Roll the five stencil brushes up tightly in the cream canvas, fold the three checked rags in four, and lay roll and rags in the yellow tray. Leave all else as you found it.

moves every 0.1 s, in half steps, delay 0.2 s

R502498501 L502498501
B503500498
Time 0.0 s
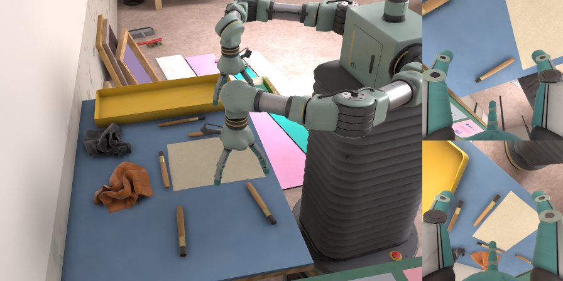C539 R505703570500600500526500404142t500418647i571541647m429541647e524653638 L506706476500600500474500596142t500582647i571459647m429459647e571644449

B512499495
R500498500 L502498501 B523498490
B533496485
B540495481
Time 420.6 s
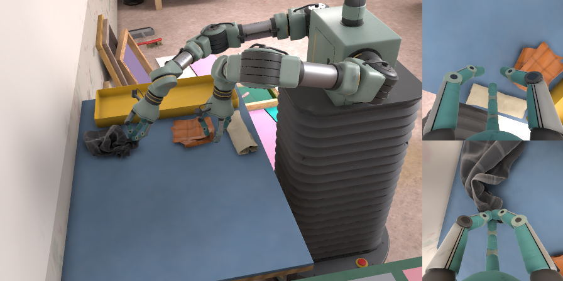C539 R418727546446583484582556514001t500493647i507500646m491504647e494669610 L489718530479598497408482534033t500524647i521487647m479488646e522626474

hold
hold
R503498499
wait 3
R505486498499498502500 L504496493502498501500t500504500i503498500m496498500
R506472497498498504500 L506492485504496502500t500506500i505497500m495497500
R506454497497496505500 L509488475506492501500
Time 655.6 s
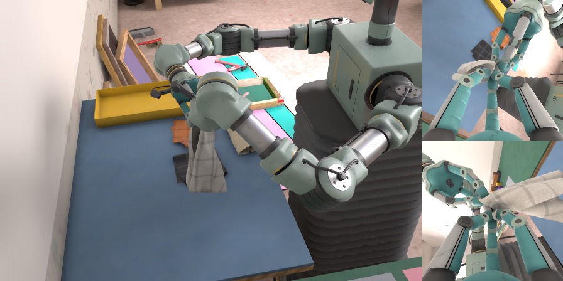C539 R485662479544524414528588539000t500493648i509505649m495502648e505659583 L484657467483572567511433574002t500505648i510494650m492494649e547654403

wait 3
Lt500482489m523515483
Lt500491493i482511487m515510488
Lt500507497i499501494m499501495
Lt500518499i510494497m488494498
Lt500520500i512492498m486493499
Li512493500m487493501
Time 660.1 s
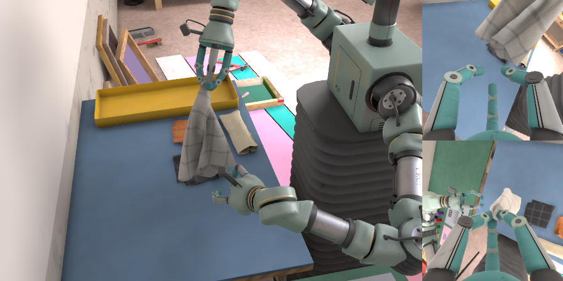C539 R489638478475584452501550587000t500493647i508506649m495502648e528597573 L498694441459551576522425562035t500525647i522487647m478487647e590681384

hold
hold
hold
hold
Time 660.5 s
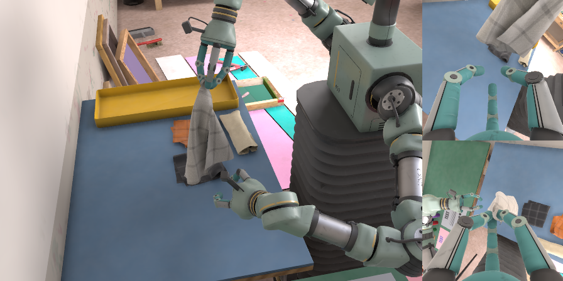C539 R489637478473585454502548588000t500493647i508506649m495502648e529596571 L499696441458550576522425562035t500525647i522487647m478487647e591682383

hold
hold
hold
hold
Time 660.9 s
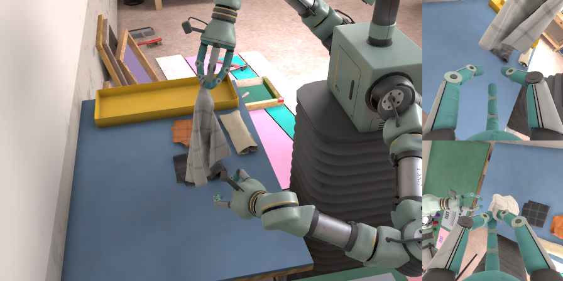C539 R489637478473585454502548588000t500493647i508506649m495502648e529596571 L499696441458550576522425562035t500525647i522487647m478487647e591682383

hold
hold
hold
hold
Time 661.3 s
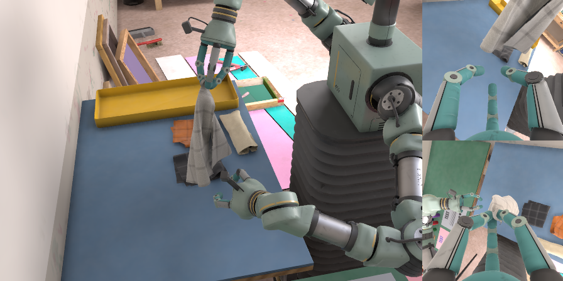C539 R489637478473585454502548588000t500493647i508506649m495502648e529596571 L499696441458550576522425562035t500525647i522487647m478487647e591682383

hold
hold
hold
hold
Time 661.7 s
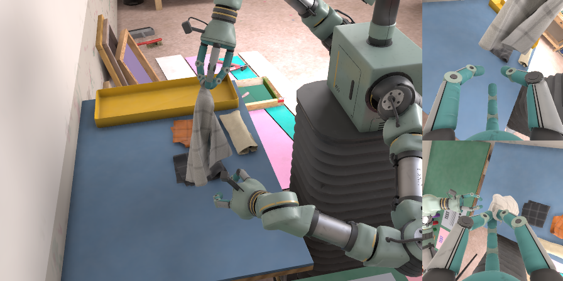C539 R489637478473585454502548588000t500493647i508506649m495502648e529596571 L499696441458550576522425562035t500525647i522487647m478487647e591682383

hold
hold
hold
hold
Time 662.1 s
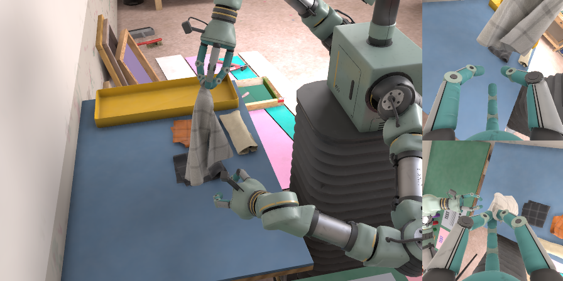C539 R489637478473585454502548588000t500493647i508506649m495502648e529596571 L499696441458550576522425562035t500525647i522487647m478487647e591682383

L498496508502500501500
L494494515
L489492524504500502500
L487490532504502505500
L483488539506502506500
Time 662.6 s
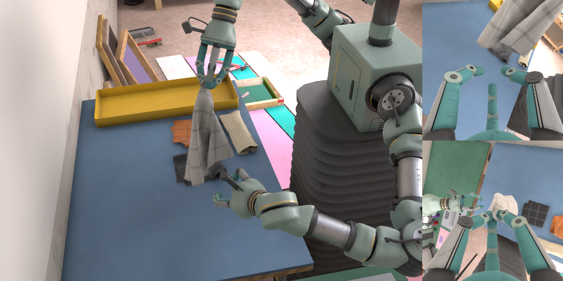C539 R489637478473585454502548588000t500493647i508506649m495502648e529596571 L498696442458550576522425562035t500525647i522487647m478487647e590682384

L480486541506502506500
L479486543507502504500
L480486541507502504500
L482488538507502504500
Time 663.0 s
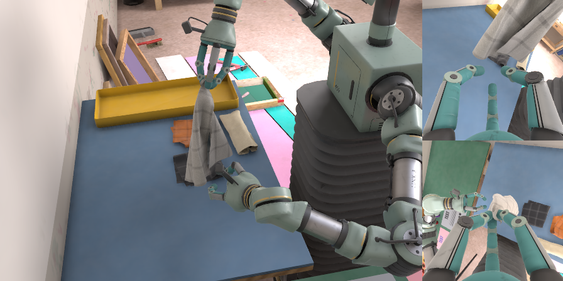C539 R489637478473585454502548588000t500493647i508506649m495502648e529596571 L495694448458546578525423559035t500525647i522487647m478487647e586685386

L484488533505502503500
L488490526504502502500
L493492521504500502500
hold
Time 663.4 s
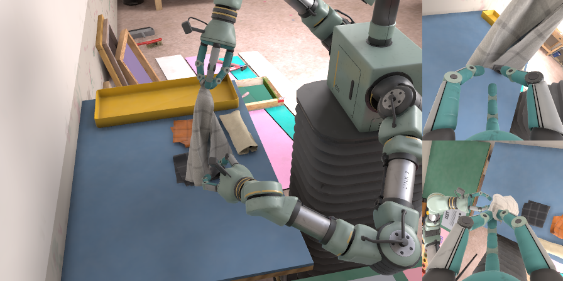C539 R489637478473585454502548588000t500493647i508506649m495502648e529596571 L491692454458542580527421555035t500525647i522487647m478487647e581688388

L501496507
hold
hold
hold
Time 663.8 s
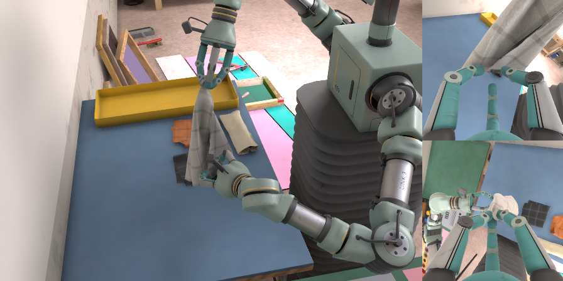C539 R489637478473585454502548588000t500493647i508506649m495502648e529596571 L490691457458540581528421554035t500525647i522487647m478487647e579689389

L501496507
L499496511
L498496517499502502500
L496496520
L496496523499506502500
L498494524498508499500
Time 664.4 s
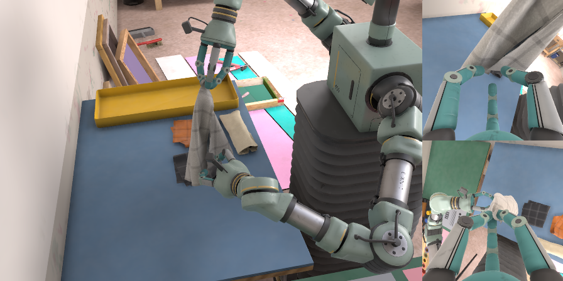C539 R489637478473585454502548588000t500493647i508506649m495502648e529596571 L490691458458540581528421554035t500525647i522487647m478487647e578689390

L502496522498512499500
L503496520498514499500
L504496514500514500500
L504496509498514499500
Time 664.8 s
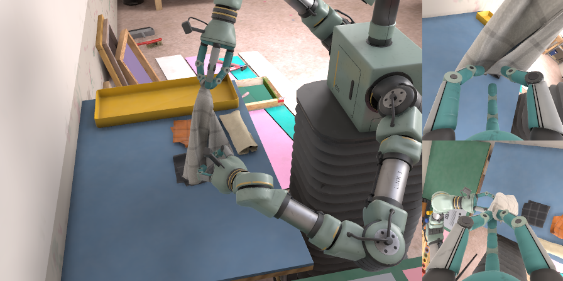C539 R489637478473585454502548588000t500493647i508506649m495502648e529596571 L489691462462541583531421553035t500525647i522487647m478487647e575689391

L505498507498514499500
L503498506498514499500
L504496505500514500500
L504496505500516500500
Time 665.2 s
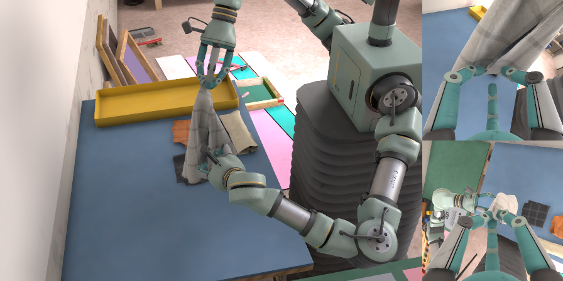C539 R489637478473585454502548588000t500493647i508506649m495502648e529596571 L490691464469542586535421551035t500525647i522487647m478487647e571689393

L504496505499516502500
L504496505500516500500
L504496505500514500500
L504496505500514500500
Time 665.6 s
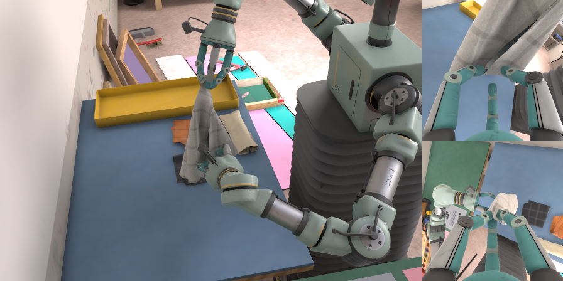C539 R489637478473585454502548588000t500493647i508506649m495502648e529596571 L490691464478542588540421547035t500525647i522487647m478487647e568688394

L504498505500514500500
L504498505500514500500
L503498504502512501500
L503498504502510501500
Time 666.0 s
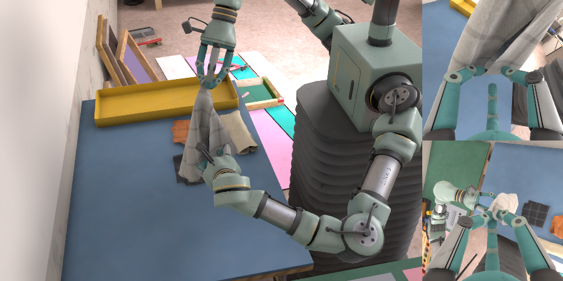C539 R489637478473585454502548588000t500493647i508506649m495502648e529596571 L491691465486542590544421543035t500525647i522487647m478487647e565687396

L503498504500508500500
L503496504500506500500
L503496504500504500500
hold
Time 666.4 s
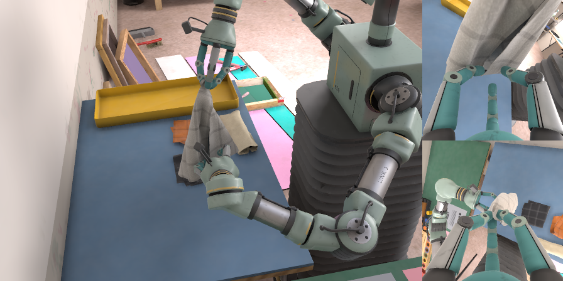C539 R489637478473585454502548588000t500493647i508506649m495502648e529596571 L491691465492541591547421540035t500525647i522487647m478487647e562686397

hold
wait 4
L504498505502498501500t500504500i503498500m497498500
L503500506504498500500i504498500m496498500
L504500509508496502500
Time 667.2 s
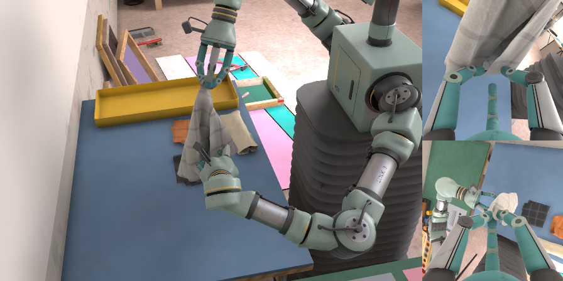C539 R489637478473585454502548588000t500493647i508506649m495502648e529596571 L491691465493541591547421539035t500525647i522487647m478487647e562686397

L505500512511494501500
L506504517512492502500
L506504517515492501500
L506504517515494501500
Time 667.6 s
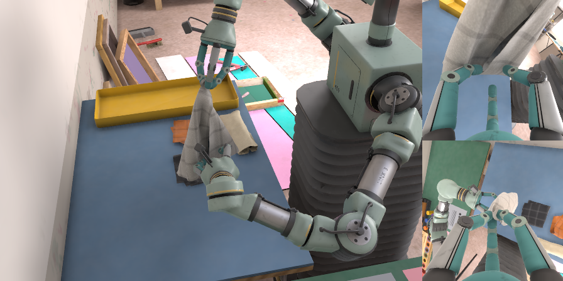C539 R489637478473585454502548588000t500493647i508506649m495502648e529596571 L491691466491537593547420536043t500529647i526486647m474485647e563688397

L507504516515496501500
L507502513511498501500
L506500510508498502500
hold
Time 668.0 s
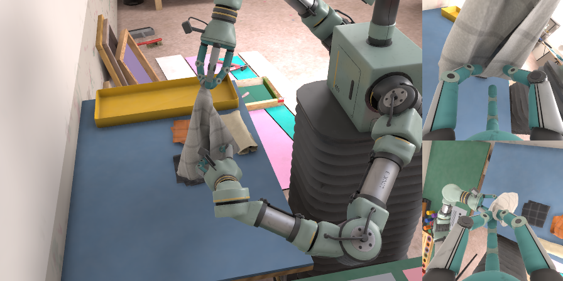C539 R489637478473585454502548588000t500493647i508506649m495502648e529596571 L492692469487528595546417531044t500529647i526485647m474485647e566694398

L503498504502500501500
hold
hold
hold
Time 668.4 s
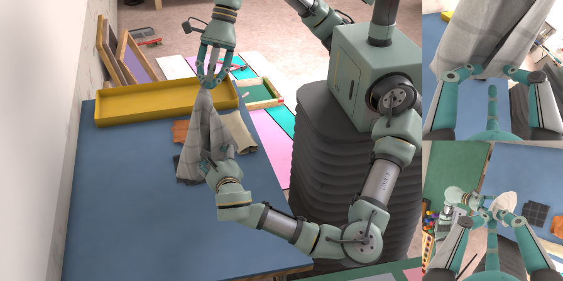C539 R489637478473585454502548588000t500493647i508506649m495502648e529596571 L493693470486525596547416528044t500529647i526485647m474485647e568696398

hold
hold
hold
hold
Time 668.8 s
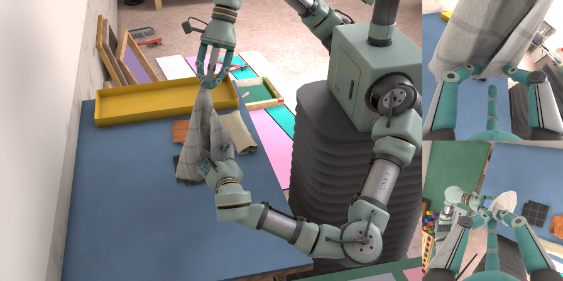C539 R489637478473585454502548588000t500493647i508506649m495502648e529596571 L493693470486524596547416528044t500529647i526485647m474485647e567696398

hold
hold
hold
hold
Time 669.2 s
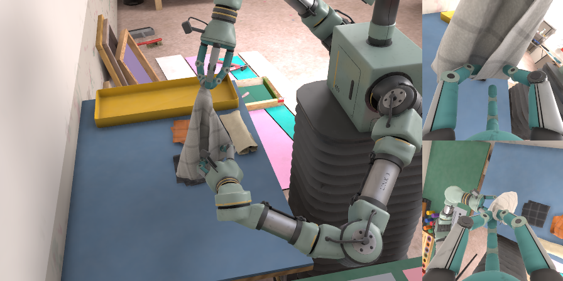C539 R489637478473585454502548588000t500493647i508506649m495502648e529596571 L493693470486524596547416528044t500529647i526485647m474485647e567696398

hold
L503498504
hold
hold
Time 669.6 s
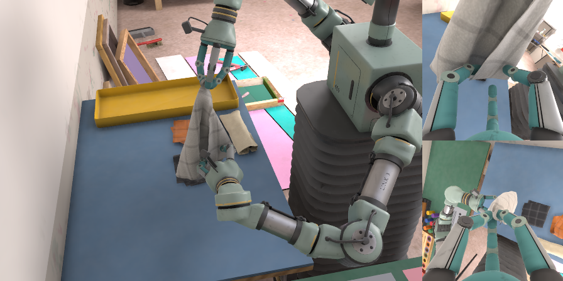C539 R489637478473585454502548588000t500493647i508506649m495502648e529596571 L493693470486524596547416528044t500529647i526485647m474485647e567696398

L501498503t500494500i495503500m505503500
L499498502
L497498501t500494500i495503500m505503500
L497496501t500494500i494503500m505503500
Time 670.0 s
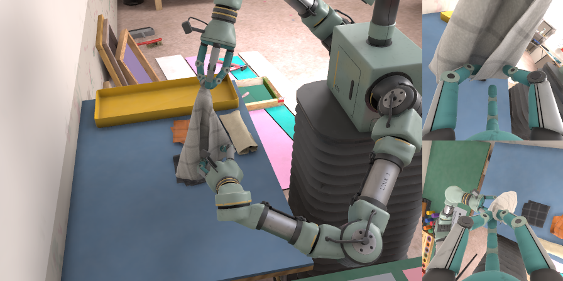C539 R489637478473585454502548588000t500493647i508506649m495502648e529596571 L493693470486524596547416528041t500528647i525486647m475486647e567696398

L497496501t500494500i494503500m505503500
L497496501t500494500i494503500m505503500
L496498500t500494500i494503500m505503500
Lt500494500i494503500m505503500
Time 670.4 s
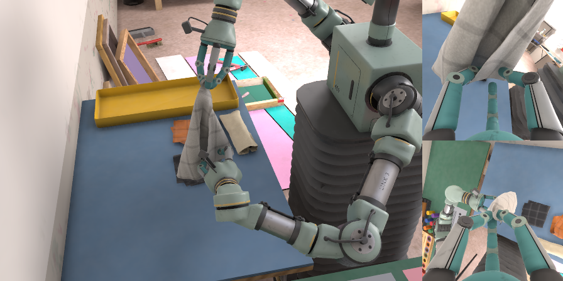C539 R489637478473585454502548588000t500493647i508506649m495502648e529596571 L492693469486524596547416528025t500520647i518490647m481489647e567696399

L497498501t500494500i494503500m505503500
L497496501t500494499i494503499m505503499
L496496500t500494499i494504499m505503499
Lt500495500i495503500m505503500
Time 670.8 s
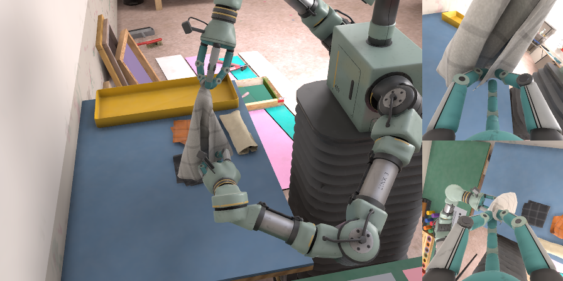C539 R489637478473585454502548588000t500493647i508506649m495502648e529596571 L491693469486524596547416528011t500512647i511493647m487493647e566695399

L497498501t500495500i495503500
L497498501t500494500i494504499m505503500
Lt500492499i497503498m506503499
Lt500497498m507503499
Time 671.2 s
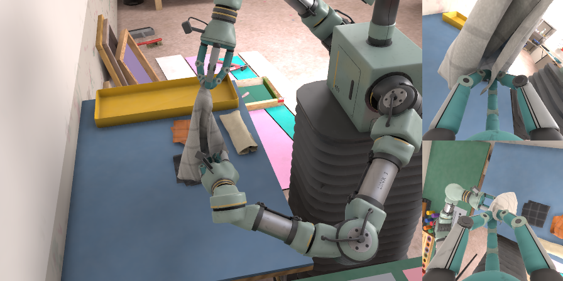C539 R489637478473585454502548588000t500493647i508506649m495502648e529596571 L490693469486524596547416528003t500508648i508495649m491495647e565695399

Lm507504498
Lt500491496i490508495m507504496
Lt500485493i482511489m514507490
Lt500479489i475515483m520511484
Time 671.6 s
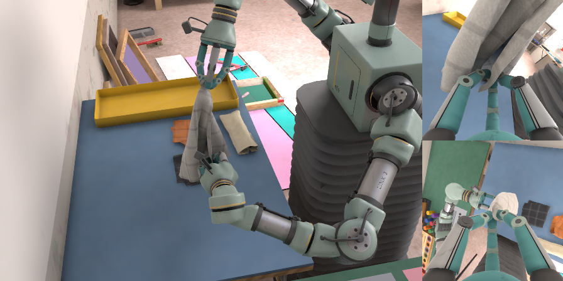C539 R489637478473585454502548588000t500493647i508506649m495502648e529596571 L489693468486524596547416528000t500507648i509494649m494497648e565695399

Li475516482m521512484
Lt500480488
hold
hold
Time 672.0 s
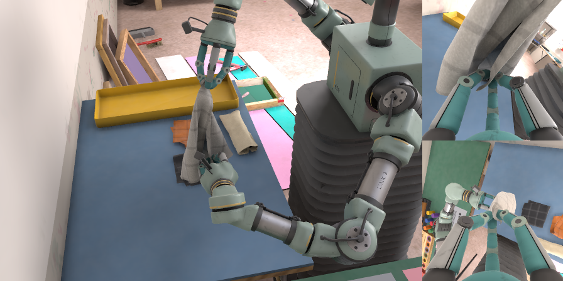C539 R489637478473585454502548588000t500493647i508506649m495502648e529596571 L489693468486524596547416528000t500505648i508493649m494497648e565695399

hold
hold
hold
hold
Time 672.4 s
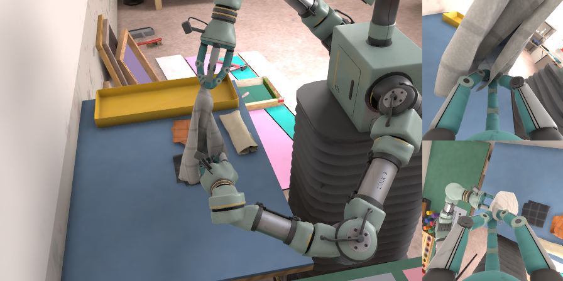C539 R489637478473585454502548588000t500493647i508506649m495502648e529596571 L489693468486524596547416528000t500505648i508493649m494497648e565695399

hold
hold
hold
hold
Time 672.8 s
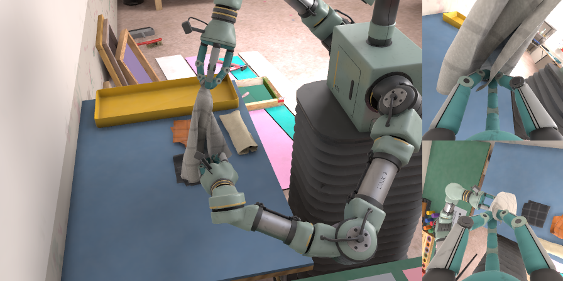C539 R489637478473585454502548588000t500493647i508506649m495502648e529596571 L489693468486524596547416528000t500505648i508493649m494497648e565695399

hold
hold
hold
hold
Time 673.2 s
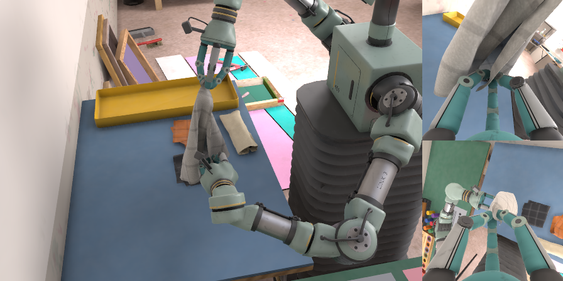C539 R489637478473585454502548588000t500493647i508506649m495502648e529596571 L489693468486524596547416528000t500505648i508493649m494497648e565695399

hold
hold
hold
hold
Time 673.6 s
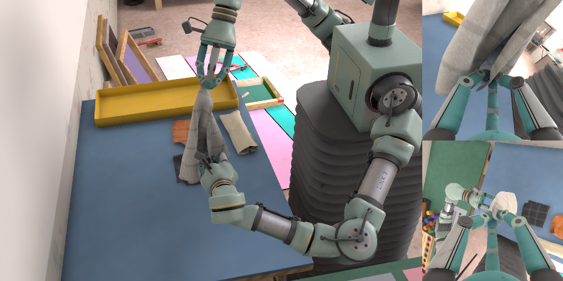C539 R489637478473585454502548588000t500493647i508506649m495502648e529596571 L489693468486524596547416528000t500505648i508493649m494497648e565695399

hold
hold
hold
hold
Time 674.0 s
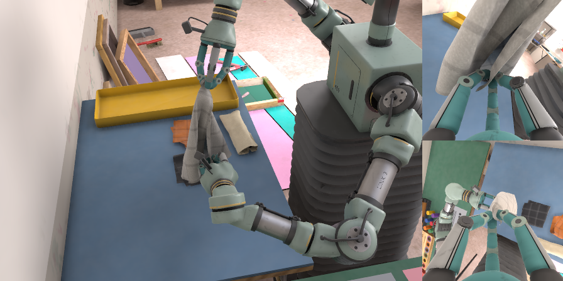C539 R489637478473585454502548588000t500493647i508506649m495502648e529596571 L489693468486524596547416528000t500505648i508493649m494497648e565695399

hold
hold
hold
hold
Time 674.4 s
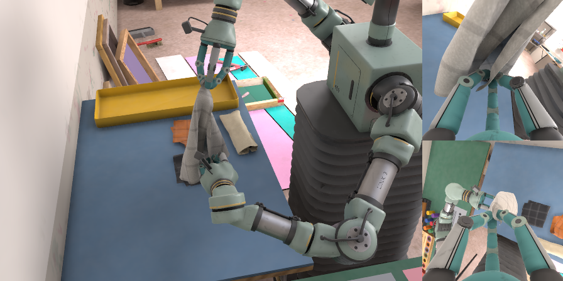C539 R489637478473585454502548588000t500493647i508506649m495502648e529596571 L489693468486524596547416528000t500505648i508493649m494497648e565695399

hold
hold
hold
hold
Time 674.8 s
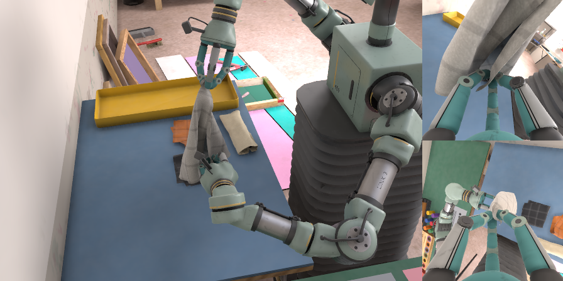C539 R489637478473585454502548588000t500493647i508506649m495502648e529596571 L489693468486524596547416528000t500505648i508493649m494497648e565695399

hold
hold
hold
hold
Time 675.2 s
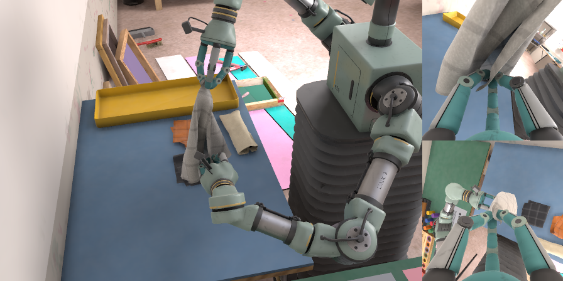C539 R489637478473585454502548588000t500493647i508506649m495502648e529596571 L489693468486524596547416528000t500505648i508493649m494497648e565695399

hold
hold
hold
hold
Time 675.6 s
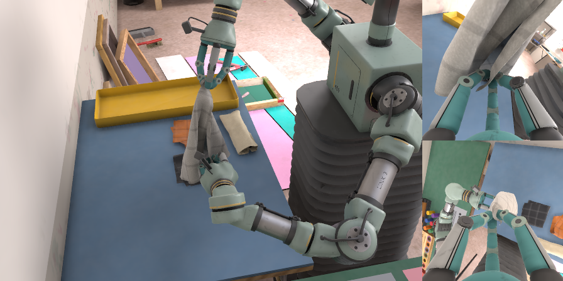C539 R489637478473585454502548588000t500493647i508506649m495502648e529596571 L489693468486524596547416528000t500505648i508493649m494497648e565695399

hold
hold
hold
hold
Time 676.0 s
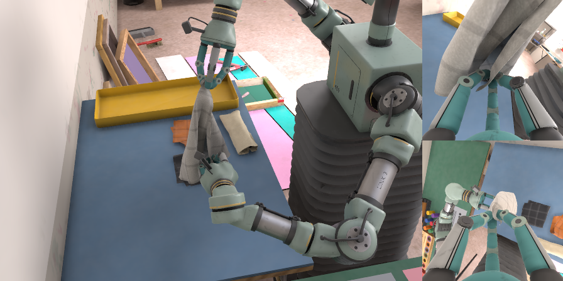C539 R489637478473585454502548588000t500493647i508506649m495502648e529596571 L489693468486524596547416528000t500505648i508493649m494497648e565695399

hold
hold
hold
hold
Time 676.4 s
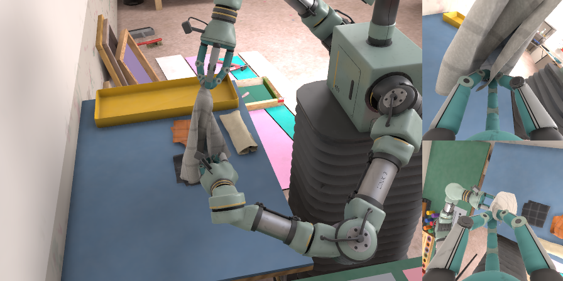C539 R489637478473585454502548588000t500493647i508506649m495502648e529596571 L489693468486524596547416528000t500505648i508493649m494497648e565695399

hold
hold
hold
hold
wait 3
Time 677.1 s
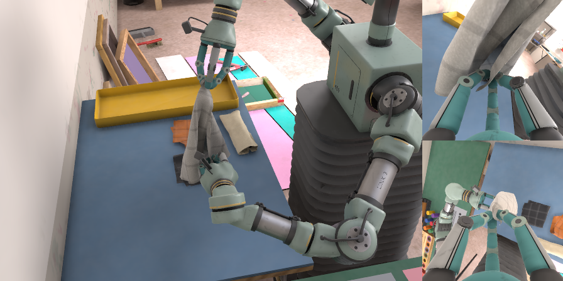C539 R489637478473585454502548588000t500493647i508506649m495502648e529596571 L489693468486524596547416528000t500505648i508493649m494497648e565695399

hold
R498500504502498501500 L505496496496498498500
R494500503503496504500 L507494488492498498500
R489504503506494506500 L509492475484496496500
R485504503507494508500 L511492467480494496500
R480508503509492509500 L515488460476490494500
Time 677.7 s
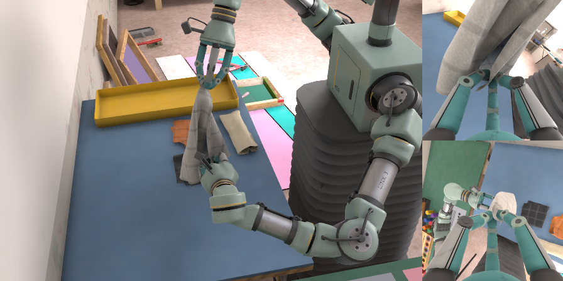C539 R488637478473585455500547588000t500493647i508506649m495502648e529596571 L490693467486526595546416530000t500505648i508493649m494497648e565694399

R476508503509490509500 L517488457473490492500
R476510503509490509500 L518484455471488491500
R476512503510490510500 L518482455470488493500
R476514503510490510500 L517480457472488494500
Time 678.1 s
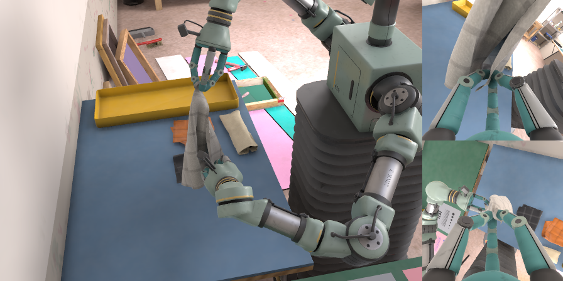C539 R485639478470586458494542590000t500493647i508506649m495502648e528597568 L491692460482540590541420543000t500505648i508493649m494497648e569687394

R477516501510490510500 L517478457472488494500
R477518501510490510500 L517478457472488494500
R478520499510490510500 L516476459472486494500
R478520499510490510500 L516474459472486496500
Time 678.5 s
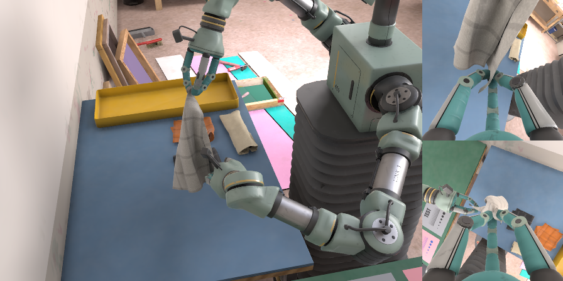C539 R480641478468586461487537592000t500493647i508506649m495502648e527598566 L494690453479554581534426558000t500505648i508493649m494497648e572679389

R479522497509490509500 L515472460472486496500
R480522496509490509500 L515470460472484496500
R481524494510490510500 L513468464472484496500
R482528495510490510500 L512468466472484496500
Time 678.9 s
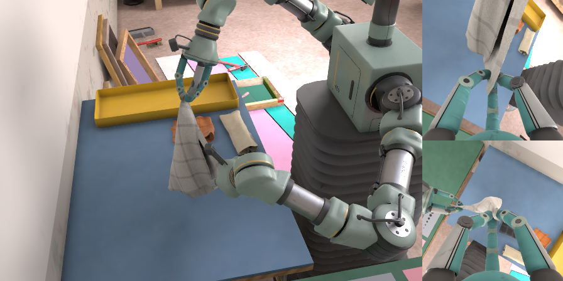C539 R476646478466587465479529593000t500493647i508506649m495502648e526601562 L496687444474568569527436573000t500505648i508493649m494497648e575671386

R483528493510490510500 L511468467471484498500
R484528491511490508500 L511468467471484498500
R483530489511492508500 L510466469473482499500
R486532488511490508500 L509464471473482499500
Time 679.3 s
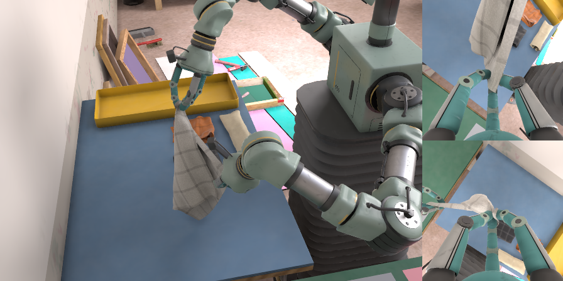C539 R471651476462587468470521593000t500493647i508506649m495502648e525603559 L498681436469580551516451586000t500505648i508493649m494497648e576664385

R486532488510490510500 L506464472472482501500
R487532486511490508500 L505462473474484502500
R488534484511490508500 L505464478474484502500
R490530485510492508500 L504466480477484501500
